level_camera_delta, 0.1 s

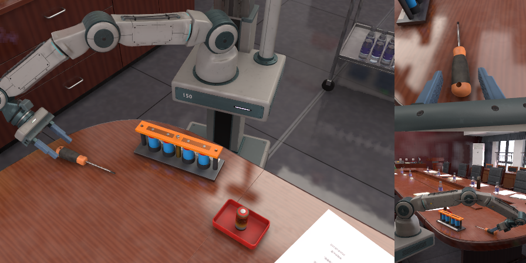R -409 880 811, 74 60 -31, -39 1 -92, 56. Camera 1682, 0 71 71, 100 0 0

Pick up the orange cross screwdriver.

R510517496500501500498
